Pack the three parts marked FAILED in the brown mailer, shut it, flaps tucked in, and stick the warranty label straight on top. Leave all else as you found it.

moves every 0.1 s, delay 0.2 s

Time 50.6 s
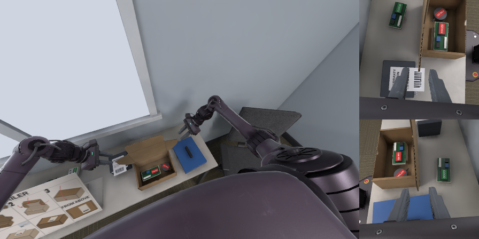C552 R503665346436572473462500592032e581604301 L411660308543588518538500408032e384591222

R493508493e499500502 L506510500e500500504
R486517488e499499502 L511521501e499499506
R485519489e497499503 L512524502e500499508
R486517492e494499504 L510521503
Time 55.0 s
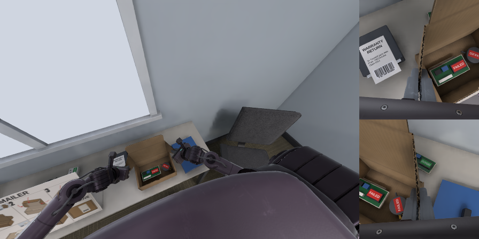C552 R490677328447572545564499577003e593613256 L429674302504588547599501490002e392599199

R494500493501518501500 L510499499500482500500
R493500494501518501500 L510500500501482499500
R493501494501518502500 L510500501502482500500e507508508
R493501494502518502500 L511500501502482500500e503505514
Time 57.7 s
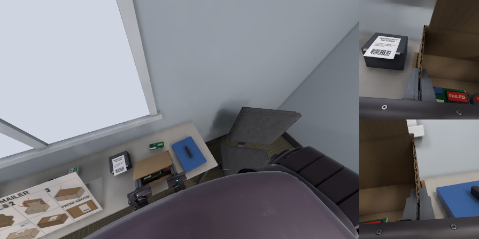C552 R488692315466505594594504534003e552624240 L440690293462532587591496542002e417620213

hold
L501500499500500500522
hold
hold
hold
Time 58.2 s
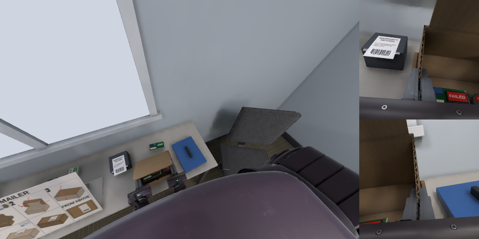C552 R488692315465505594594504535003e552624240 L440690293462532587591496542002e417620213

hold
R502500499
L502497496
L507493485e501500485
L512490475499502501500e501499473
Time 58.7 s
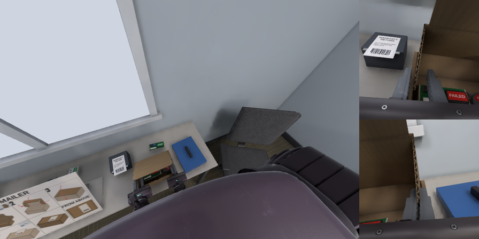C552 R488692315465505594594504534003e552624240 L441690293462532587591496541024e417620213

L512488473496506503500e493493471
L509485478494509505500e483487475
L504481483493512507500e476482476
L501476487492514508500e471476476
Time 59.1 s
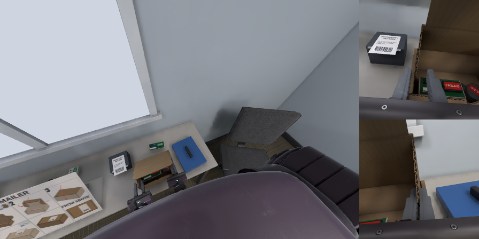C552 R488692315465505594594503534003e552624240 L444686284465535587593499538024e415618204

L499469491492514509500e470472477
L499465493493514509540e470470484
L501464495493514509540
L503464499493514510540
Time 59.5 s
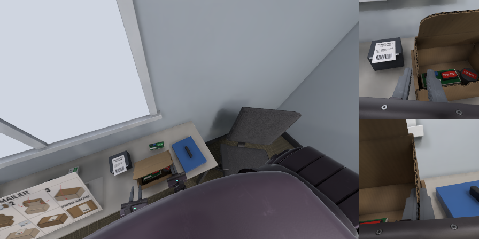C552 R488692315466505594594503534003e552624240 L445676279477542588597514518024e404608194

L506466502493515510540
L508468504493515509540
L509471507493514509530
L510474511493514509500
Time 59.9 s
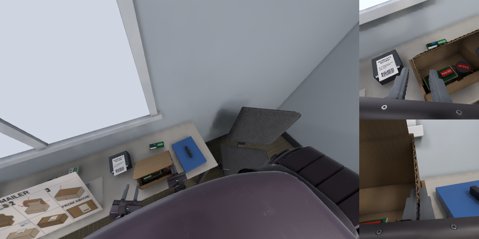C552 R488692315466505594594504534003e552624240 L446660278490549586596529494040e392595191

L510479514493514510500
L509484517493513510500
L510488519493513510500
L510492520493514510500
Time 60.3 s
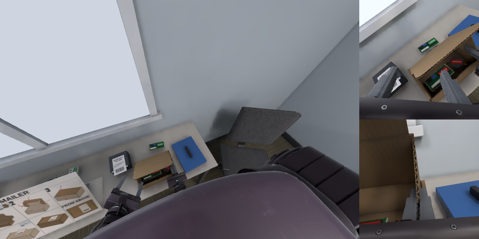C552 R488692315466505594594504534003e552624240 L449649282501558581587540471070e385587193

L509495520494514511500
L507498519494513511500
L507500517493512511500
L507502514493512512500
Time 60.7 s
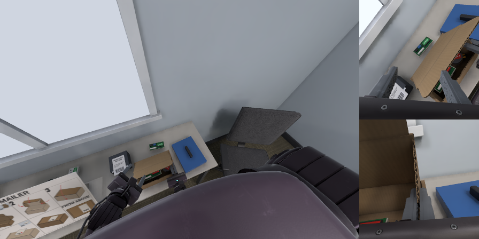C552 R488692315466505594594503534003e552624240 L453645291506567574571549450070e383586199

L507504512493513512500
L507505512493513512500
L506507512493512513500
L506510507493510511500e511519524
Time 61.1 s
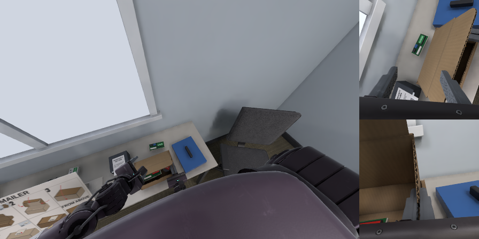C552 R488692315466505594594504534003e552624240 L455646298507575566551554433070e382588207

L507516494494506505500
L508522484495503501500
L507527483495501498500
L506530487494500497500
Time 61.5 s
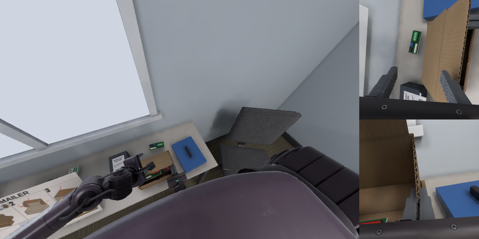C552 R488692314466505594594504534003e552624239 L457651300504581558533554422070e385594215

L503533493493500497500
L501533500492500497500
L498531507492500498500
L496529511493500498500
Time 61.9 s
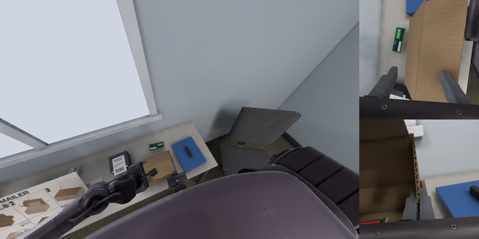C552 R488692315466504594594503534003e551624240 L460663296508586551534545418070e387596215

L495527514495500498500
L495522513496500498500
L497512507
hold
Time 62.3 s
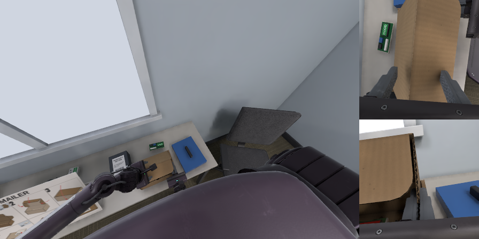C552 R488692315466505594594503534003e552624240 L458676300511591541536535413070e391601219

hold
L501500500501500501479
hold
hold
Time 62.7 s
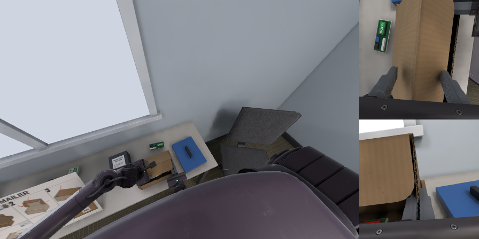C552 R488692315466505594594503534003e552624239 L457679301512591539536532413070e393602220

L501500500500500500500
hold
hold
L502500498500500500497
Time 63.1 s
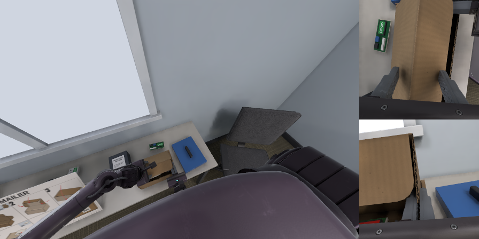C552 R488692315466505594594503534003e552624239 L457679301512591539536533413058e393602220

hold
R501499500500499500512
hold
hold
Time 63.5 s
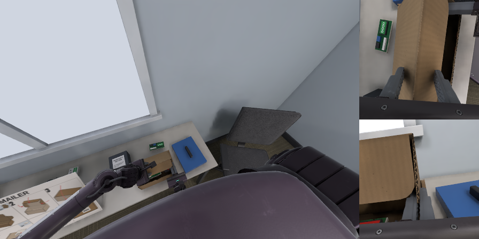C552 R488692314466505594594503534003e552624239 L457678302512591539536533413048e393602220

hold
R501500499500500500500 L501499500500500500500
hold
hold
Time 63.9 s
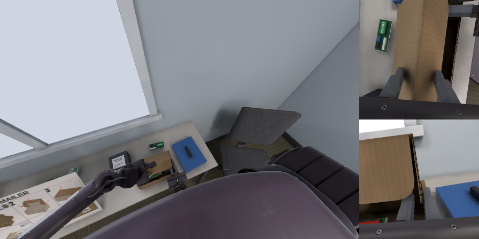C552 R488692315465505594594503535015e553624239 L457678302512591539536533413048e393602220

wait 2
R501499500500500501486 L501501499
R500499500 L501502499
hold
R500499499500500500510
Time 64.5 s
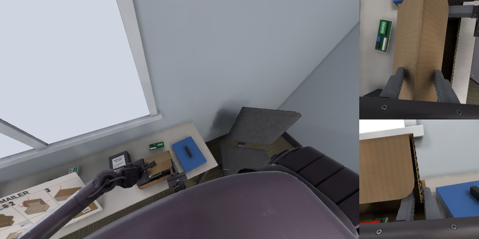C552 R488692315465505594594503535015e552624240 L457678302512591540536533413048e393602220

R504499490499500500510
R508498480
R510498471
R511498470
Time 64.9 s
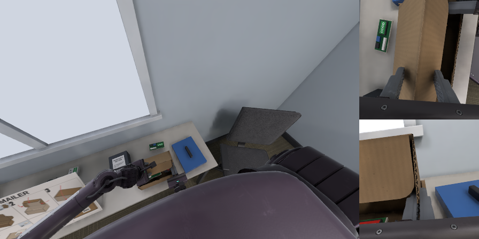C552 R489692312466505594594503534004e553624238 L457679301512591539536533413047e393602220

R508499482
hold
hold
hold
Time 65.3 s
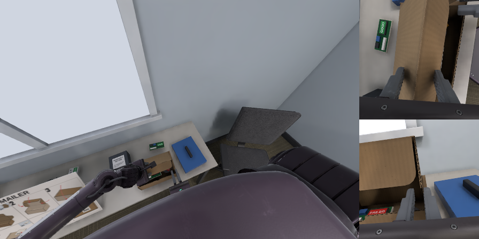C552 R492691303465506594594504534015e556622233 L457679302512591539536533413048e392602221

hold
hold
R501496499500496496486 L503506497506501503500
R502493498499491492500 L505512494512501505500
R504492498498488491500 L505515491514500506500
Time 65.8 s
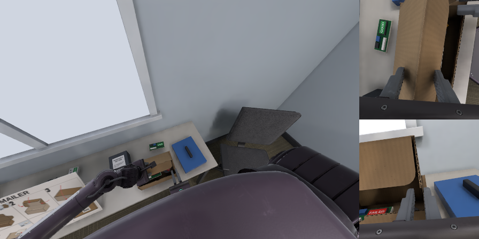C552 R492691303465506594594504534015e556622233 L457679302512591539536533413048e393602220

R504493498497488491500 L504514492515500506500
R504493500497488491500 L503515493515500506500
R505493502498487490500 L503518493516500507500
R505493504498486489500 L502517493514500507500
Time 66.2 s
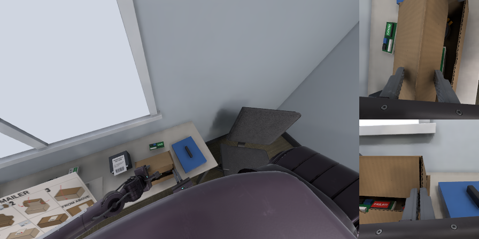C552 R493688303453514587587493548000e574620239 L458684300505582556532552421048e392602217

R505493505497486488500 L502509493503500502500
R505493506497486488500 L503502492491499496522
R505493506497486489500 L503500493486500494500
R504493508497486489500 L502500493485500494500
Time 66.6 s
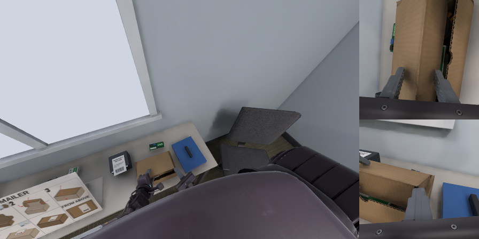C552 R495685304440527575574482565000e590615249 L459690297500573569528566430048e396606217

R504493509498486488500 L502502493485500494500
R504494508498486488500 L502502494486500494500e497497502
R504494509497486488500 L503506491489500495500
R504494510497487488500 L503512489492500497500
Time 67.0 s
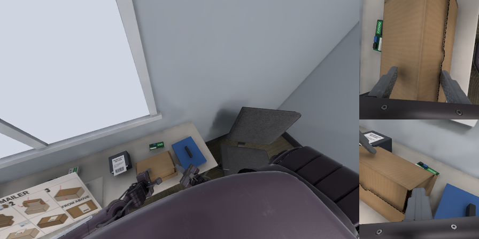C552 R497683308431542560554473580000e602606262 L460690294507585552534547418070e393603216

R503494510497487488500 L503517490495500499500
R503495510497486488500 L503518492
R503494511497486488500 L502517495
R503494511497487488500 L500513498
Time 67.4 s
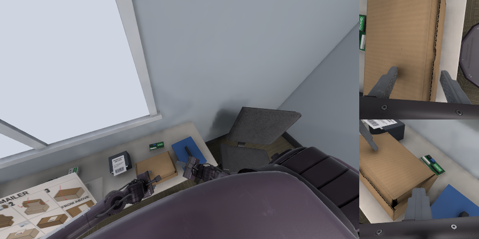C552 R498681312430557543531470590000e608597274 L461695291511590541536535414070e394604216

R503494511497487488500 L500507499
R504495512497486487500 L500499499
R504495512497486487500 L498482499501500500500
R504494512498487487500 L493468500504499502500
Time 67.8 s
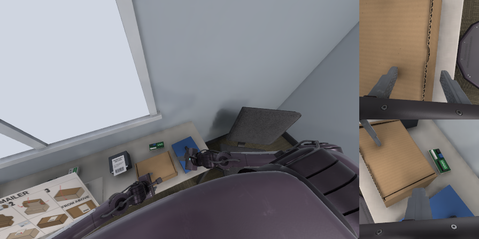C552 R500678317435571527506470595000e609590283 L461700290511591541536535413070e395606217

R504494511498487487500 L480468499509497506500
R505494511497487487500 L467475497513496508460
R505494512497487487500e480502524 L457482496514495509460
R504494511497488488500 L453488497515495510460
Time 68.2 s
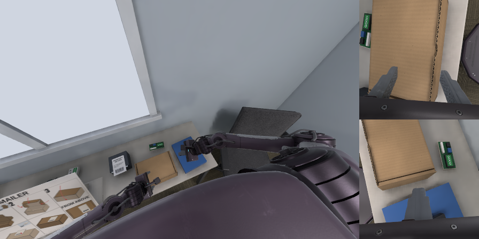C552 R502676322446583512481475595000e606589291 L457690290506588547536542417070e391601213

R502496506498493493500 L455494499515496511500
L460498501515495511500
L465503501515495511463
L470508502515496511500
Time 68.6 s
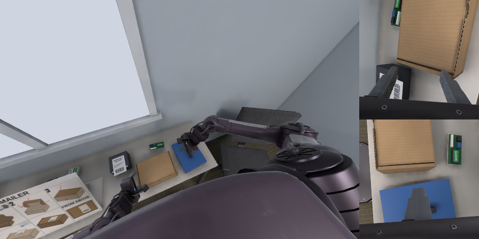C552 R504674328459591501463482591000e600590299 L439685289491576564533563430063e387595208

L474513503515496510500e516521507
L476516503514495510500
L478517503514495511500
L480518502515496511500
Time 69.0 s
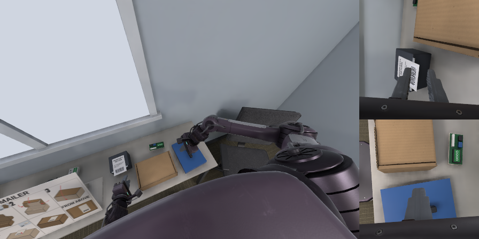C552 R504674327459591501463483591000e599590300 L425688291476558578526581448026e391600208

L481517501515496510500
L483514500513496509500
L491508499507498506500
hold
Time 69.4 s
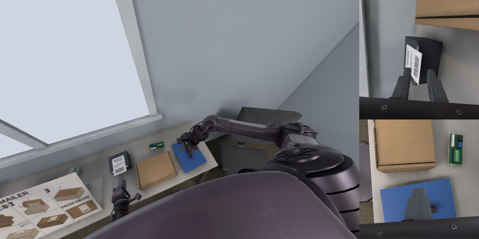C552 R504674327459591501463483591000e599590300 L415696292464535587515594469026e404612210

hold
hold
hold
hold
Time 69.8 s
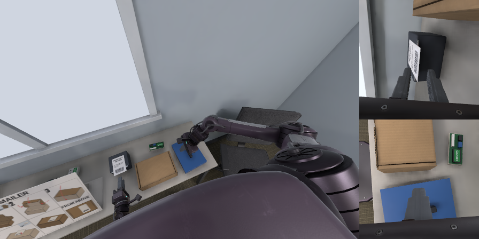C552 R504674327459591501463483591000e599590300 L413698292461527588511596475026e409616211

R500499498
R499499498
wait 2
L499500501501500500500
L494504510505500502500
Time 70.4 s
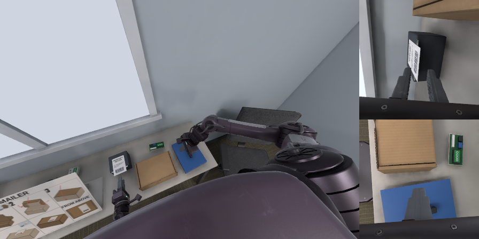C552 R503674327459591501463483591000e599590300 L413698292461527588511596475026e409616211

L490507518509500504500
L491505518507500503500
L493502515
L493500514
